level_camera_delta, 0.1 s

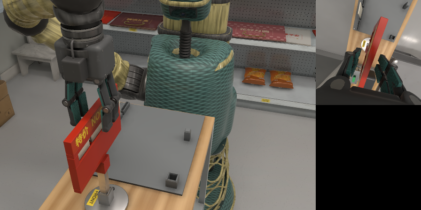R -117 344 476, 0 100 0, 96 0 -28, 50. Camera 588, 0 56 83, 100 0 0

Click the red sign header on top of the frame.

R501493500500500500500
